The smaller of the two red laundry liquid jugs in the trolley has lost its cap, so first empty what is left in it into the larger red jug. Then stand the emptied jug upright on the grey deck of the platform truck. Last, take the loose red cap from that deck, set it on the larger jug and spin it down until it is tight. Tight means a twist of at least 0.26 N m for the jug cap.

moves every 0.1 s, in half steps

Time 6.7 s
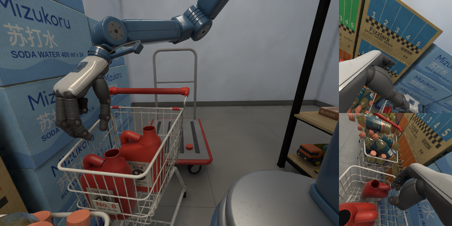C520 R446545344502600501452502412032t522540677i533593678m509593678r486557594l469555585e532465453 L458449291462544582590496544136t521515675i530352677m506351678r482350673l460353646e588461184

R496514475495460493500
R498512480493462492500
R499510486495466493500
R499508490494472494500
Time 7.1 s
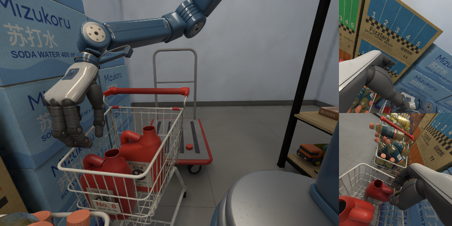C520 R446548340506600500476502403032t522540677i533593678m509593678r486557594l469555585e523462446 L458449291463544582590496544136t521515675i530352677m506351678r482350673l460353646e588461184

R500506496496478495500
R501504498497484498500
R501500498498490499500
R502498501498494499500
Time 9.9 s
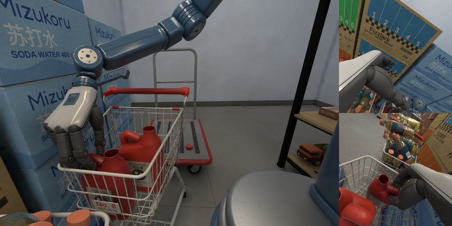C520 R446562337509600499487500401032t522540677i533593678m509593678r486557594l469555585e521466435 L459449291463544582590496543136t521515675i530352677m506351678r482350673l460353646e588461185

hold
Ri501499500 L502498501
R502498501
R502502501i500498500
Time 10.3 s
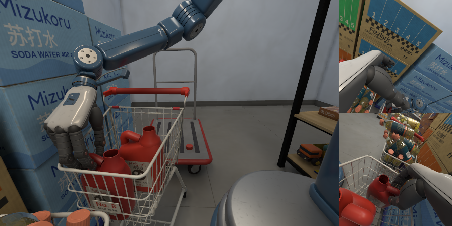C520 R446562337509600499487500401032t522540677i534593678m509593678r486557594l469555585e521466435 L459449291463544582590496543136t521515675i530352677m506351678r482350673l460353646e588461184

R503506499
R504510500
R503510502t500504500i500501500m500497500
Rt500505500m500496500
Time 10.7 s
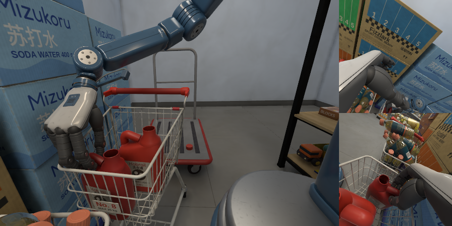C520 R446563337509600498487499401029t522540677i534590677m509592678r486557594l469555585e521466434 L459449291463544582590496543136t521515675i530352677m506351678r482350673l460353646e588460184

Rt500505500m500495500
R502506504t500505500m500495500
Rt500505500m500495500
Rt499505500m500495500
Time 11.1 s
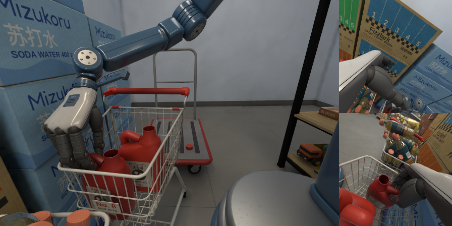C520 R446563337509600498487499401020t522546677i534590677m509586678r486557594l469555585e521466434 L459449291463544582590496543136t521515675i530352677m506351678r482350673l460353646e588461185

Rt499500500m500495500
Rt500502499m500499500
R502508504t501514495i499496499m500495497r500500498l501500498
Rt503528490i498490497m499489494r500500496l501501496
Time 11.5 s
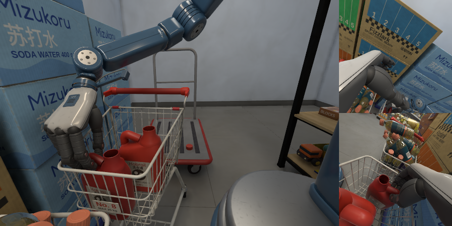C520 R446563337509600498487499401017t522548676i534590677m509584678r486557593l470555584e521466434 L459449291463544582590496543136t521515675i530352677m506351678r482350673l460353646e588461184

Rt504536486i498485496m499484492r500500496
Rr500500496l501501496
Rr500500496l501501496
Rr500500496
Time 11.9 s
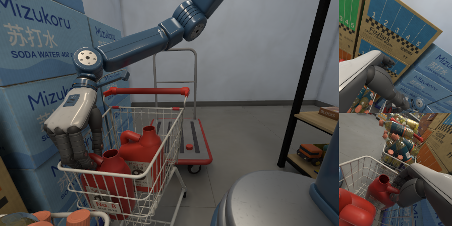C520 R446563336509600497487498401014t522550676i533588677m509584677r486557588l470557579e521467434 L459449291463544582590496544136t521515675i530352677m506351678r482350673l460353646e588461184

Rr500501496l500501497
Rr500501496l500501497
hold
R502496501500500500500r500501496l500501497
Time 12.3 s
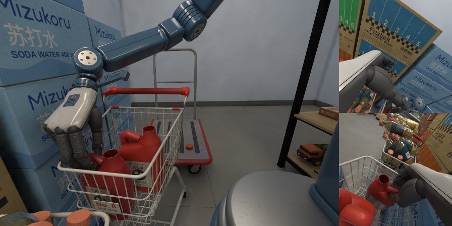C520 R446563336509600497487498401014t522550676i533588677m509584677r486558583l470558575e521467434 L459449291463544582590496543136t521515675i530352677m506351678r482350673l460353646e588461184

R503482502504500500500
R503464502
R502432501t503532487i498485495r499502498l500501498
R500408500
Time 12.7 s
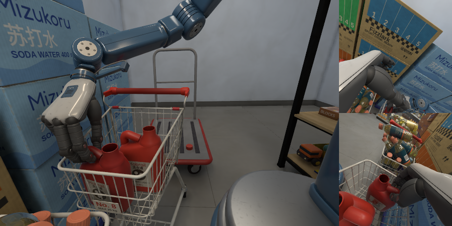C520 R446555337509600499487500401014t522551676i533589677m509584677r486559580l469559573e521465437 L459449291463544582590496543136t521515675i530352677m506351678r482350673l460353646e588461184

R500388500
R505380496500500500500e481462537
R515378497501502505500e488460549
R531382499504502514500
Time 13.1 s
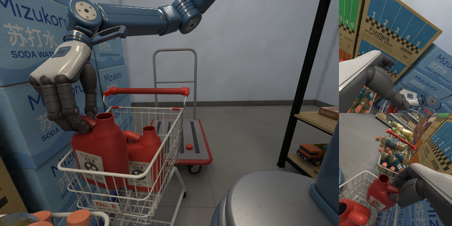C520 R448532336505600500486500401014t522551676i533589677m509584677r486560580l469560572e519458447 L459449291463544582590496543136t521515675i530352677m506351678r482350673l460353646e588461184

R545392503507504525500
R552404507510506531500
R556418514512508535500
R552428521512508535500
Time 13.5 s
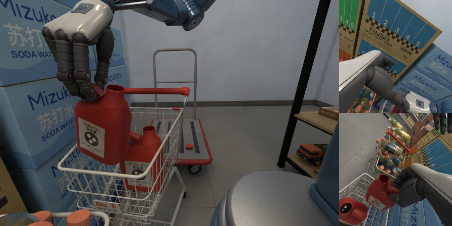C520 R457514339482598506480503402014t522551676i533589677m509584677r486560580l469560572e524453460 L459449291463544582590496543136t521515675i530352677m506351678r482350673l460353646e588461184

R546440529512508535500
R540448535514508536500
R536458542516508537500
R531464546516508537500
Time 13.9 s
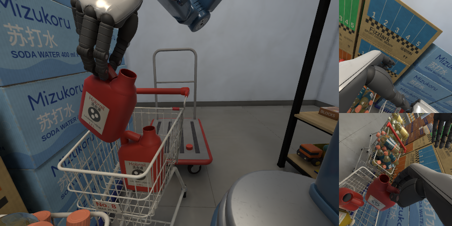C520 R463503347458590516473504404014t522551676i533589677m509584677r486560580l469560572e533453469 L459449291463544582590496543136t521515675i530352677m506351678r482350673l460353646e588461184

R525474552518508536500
R522482554518508536500
R520492558520508537500
R518500557520508537500
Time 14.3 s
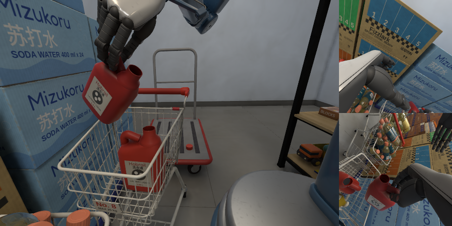C520 R466499358439574527466506406014t522551676i533589677m509584678r486560580l469560572e543456475 L459449291463544582590496543136t521515675i530352677m506351678r482350673l460353646e588461184

R515510550521508535500t502531488r500501499
R511516541520508533500
R508522530520508530500
R508526518518506529500
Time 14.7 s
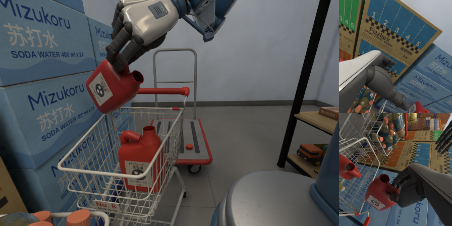C520 R467501366427557538459508409014t522551676i533589677m509584678r486561579l469560572e553460477 L459449291463544582590496543136t521515675i530352677m506351678r482350673l460353646e588461184

R509532508519506527500
R513536501518506524500
R514534496516506521500
R514530496513504517500
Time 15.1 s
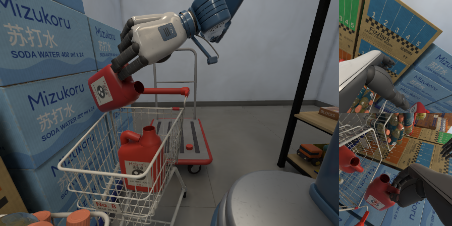C520 R468507366422541546453510412014t522551676i533589677m509584678r486561579l469560572e560468472 L459449291463544582590496543136t521515675i530352677m506351678r482350673l460353646e588461184

R511524497511502513500
R510518499509502512500
R507514500508502509500
R508510498507502508500
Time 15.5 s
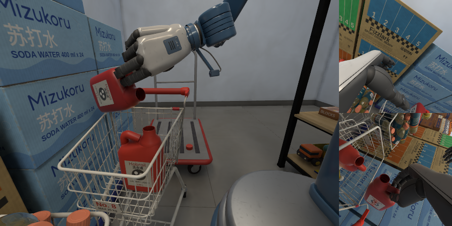C520 R470511366420533550451512413014t522551676i533589677m509584678r486561579l469560572e562471468 L459449291463544582590496543136t521515675i530352677m506351678r482350673l460353646e588461184

hold
hold
hold
hold
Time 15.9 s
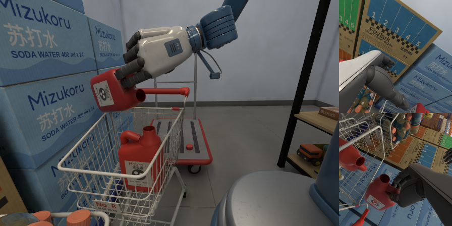C520 R470511366420532550451512414014t522551676i533589677m509584678r486561579l469560572e563472467 L459449291463544582590496543136t521515675i530352677m506351678r482350673l460353646e588461184

R508496498503498502500t502530488m499483491
R515498495505498503500
R517514494508500509500
R516530493512502516500e511520477
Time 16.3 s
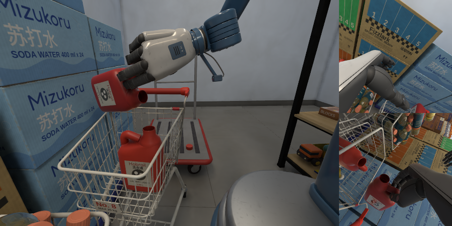C520 R472512365419528551451513414014t522551676i534589677m509584678r486561579l469560572e564473466 L459449291463544582590496543136t521515675i530352677m506351678r482350673l460353646e588461184

R516540493514502520500e512524472
R516534493514502520500e510522471
R512530495512502516500
R511522497509502512500
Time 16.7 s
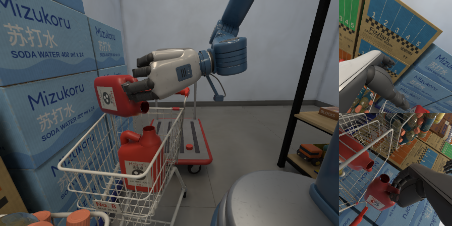C520 R474519363417514554448514416014t522551676i534589677m509584678r486561579l469560572e566478461 L459449291463544582590496543136t521515675i530352677m506351678r482350673l460353646e588460184

R508516498508502509500
R508512498507502508500
R506510497505500507500
R506508497505500507500
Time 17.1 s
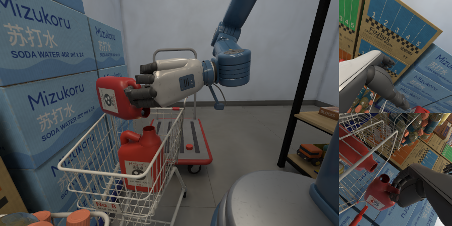C520 R476521362417508555446514417014t522551676i534589677m509584678r486561579l469560572e568480458 L459449291463544582590496543136t521515675i530352677m506351678r482350673l460353646e588461185

R506506497505500507500
R505506499505500507500
R507504500505500507500
R505504499507500508500
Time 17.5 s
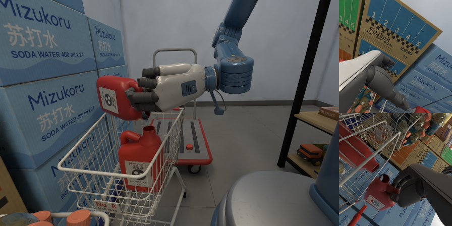C520 R477523362417503556445514417014t522551676i534589677m509584678r486561579l469560572e568481456 L459449291463544582590496543136t521515675i530352677m506351678r482350673l460353646e588461185

R505504499505500507500
R505502499505502507500
R505500499506502506500
R506500497506500506500
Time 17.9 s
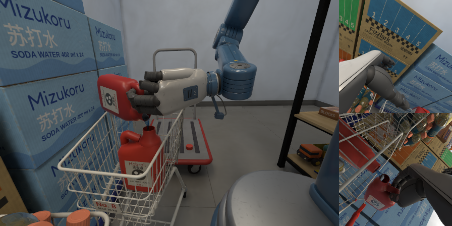C520 R477523361417498556444515418014t522551676i534589677m509584678r486561579l469560572e569482454 L459449291463544582590496543136t521515675i530352677m506351678r482350673l460353646e588461185

R506498497505500507500
R507500500505500507500
R505498499507500508500
R505498499507500508500
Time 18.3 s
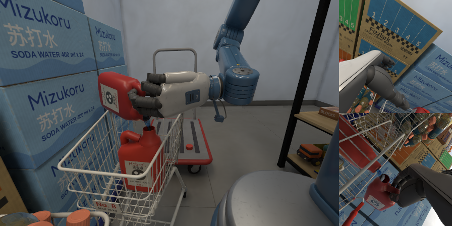C520 R478523361417493556444515419014t522551676i534589677m509584678r486561579l469560572e569483453 L459449291463544582590496543136t521515675i530352677m506351678r482350673l460353646e588461185

R506498497505500507500
R506500497505500507500
R505500499505500507500
R505500499505500507500
